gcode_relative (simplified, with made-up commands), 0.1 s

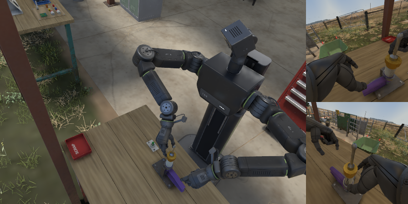R 490 36 978, -8 48 -87, 99 17 0, 31, tips 13 10 104, 12 71 105, 5 36 62, -8 33 55, -18 33 50. L 524 176 983, -8 -46 -88, -98 18 0, 30, tips 13 -10 105, 12 -69 106, 5 -36 62, -8 -34 56, -18 -33 50. Base. Camera 1005 346 1930, -51 -45 -73, -73 68 9

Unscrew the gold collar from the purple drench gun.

T1 G91 G1 X2.7 Y4.1 Z0.4 A0.0 B0.0 C0.0 S30.2
